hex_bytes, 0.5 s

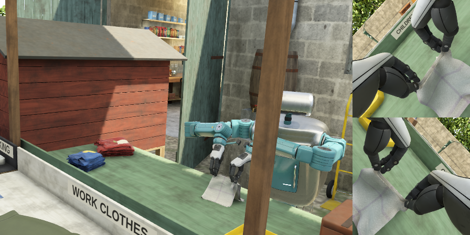R 232 605 1640, 1 100 -7, -46 -6 -89, 0, tips 15 45 123, 18 58 126, 3 52 123. L 312 606 1565, -7 100 0, 84 6 54, 0, tips 16 -44 122, 25 -54 126, 5 -51 124. Base. Camera 718, 1 20 98, 100 -6 0

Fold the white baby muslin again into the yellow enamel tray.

80A8176C3800800800FFF8008008008008008008008008008037EB6BB800800800FFF800800800800800800800800800800800800
